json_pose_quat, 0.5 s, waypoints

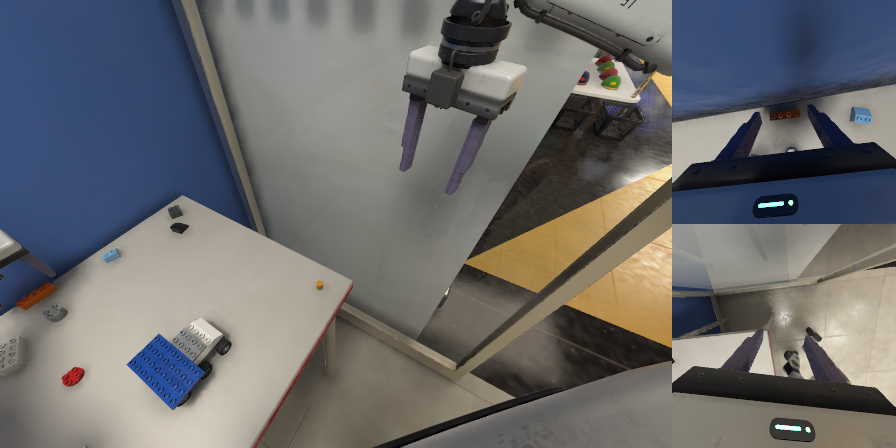R 449 -260 308, 0 0 -100, -87 -50 0, 76. L 605 571 52, 27 26 -93, 68 -73 0, 86. Base. Head -15 47. Camera 147 -21 566, 66 -18 -73, -26 -97 0
{"right": {"position": [0.449, -0.260, 0.308], "rotation": [0.000, -0.866, 0.501, -0.001], "gripper": 0.076}, "left": {"position": [0.605, 0.571, 0.052], "rotation": [0.070, -0.913, -0.359, -0.177], "gripper": 0.086}, "base": [0.000, 0.000, 0.000], "head": [-0.262, 0.821]}

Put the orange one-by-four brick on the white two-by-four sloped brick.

{"right": {"position": [0.450, -0.260, 0.308]}, "left": {"position": [0.606, 0.570, 0.023], "rotation": [0.070, -0.913, -0.360, -0.178]}, "head": [-0.260, 0.821]}
